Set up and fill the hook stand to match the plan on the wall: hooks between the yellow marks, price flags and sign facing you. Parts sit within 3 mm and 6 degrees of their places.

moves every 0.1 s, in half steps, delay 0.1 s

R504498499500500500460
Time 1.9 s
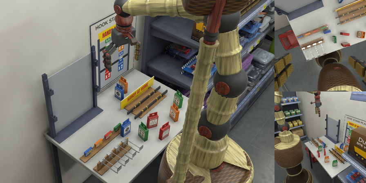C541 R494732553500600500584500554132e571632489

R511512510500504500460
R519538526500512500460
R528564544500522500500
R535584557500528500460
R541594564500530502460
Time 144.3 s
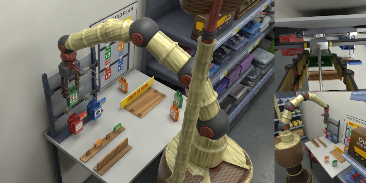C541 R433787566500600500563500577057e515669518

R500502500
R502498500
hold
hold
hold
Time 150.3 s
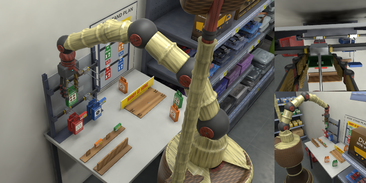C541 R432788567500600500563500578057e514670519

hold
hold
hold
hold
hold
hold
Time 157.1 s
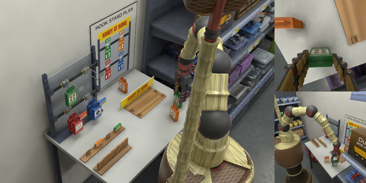C541 R579845632500600499448501585057e581692569

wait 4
R499494496
hold
hold
hold
R500474498
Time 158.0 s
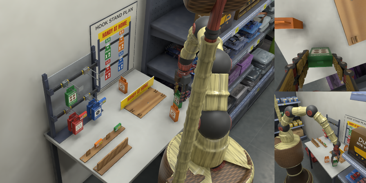C541 R579845632500600499448501585057e581691569

R501448498
R508420492502504500500
R515408480500508500500
R518396466500514500500
R512398449498522500500
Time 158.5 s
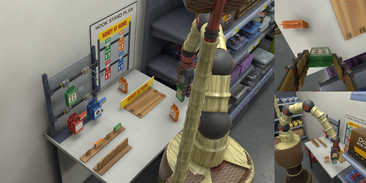C541 R581828630500600500452500588057e582680562

R471418437498526500500
R425442433498526500500
R398458433498524499500
R394460434498522499500
R396462434498522500500
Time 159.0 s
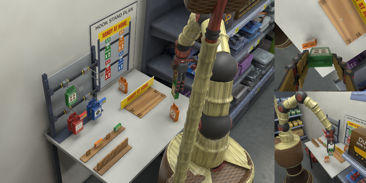C541 R566810613500600500473500596057e576663546

R398460431499524502500
R396460432499524502500
R394460432498522500500
R394462434498522500500
R395462436499522502500
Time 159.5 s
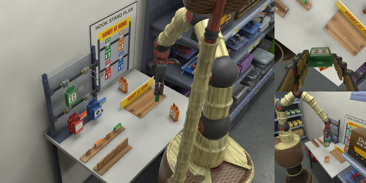C541 R538800596501600500494500600057e565654531

R396462434499522502500
R396460434499522502500
R396460434499524502500
R397462436499524502500
R397462436498522500500
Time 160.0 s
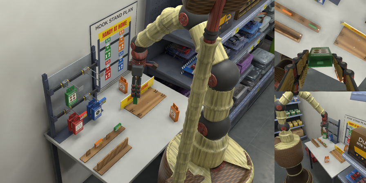C541 R510790578501600501516499599057e556649518

R397460436498522500500
R397462436499522502500
R399462435499522502500
R399460435499524502500
R397462436499524502500
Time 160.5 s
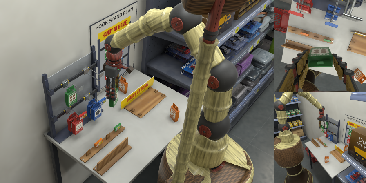C541 R482780561501600501536499593057e548647509

R392474443499524502500
R392492451499526502500
R405522477499526502500
R426546501499524502500
R454550512499518502500
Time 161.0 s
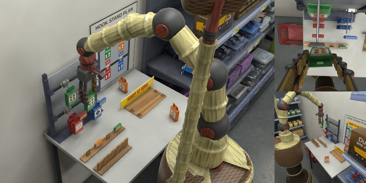C541 R455780550501600501557499582057e534651506

R474536513499510502500
R491516506
hold
R504498499
hold
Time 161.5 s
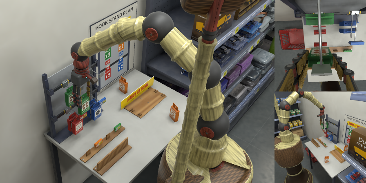C541 R449786552500600500562500578057e526657510

hold
hold
hold
R506498500
hold
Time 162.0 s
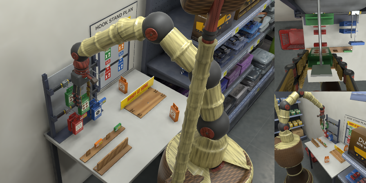C541 R449787552500600500562500578057e526658510

hold
hold
R492494508
R482492517500502502500
R479494522
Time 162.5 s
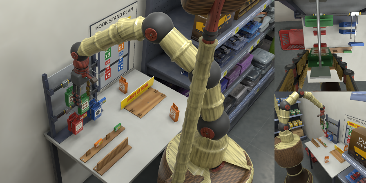C541 R448787554500600500562500578057e525658511

R478496520
R478498520
R478498520
R482500517
R483498515
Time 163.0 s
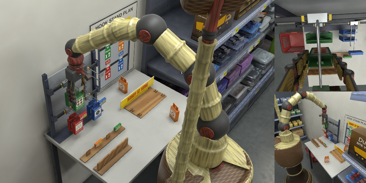C541 R441787559500600500563501578057e521662514

R488500511
R496502507
R500502502
R502496500
hold
hold
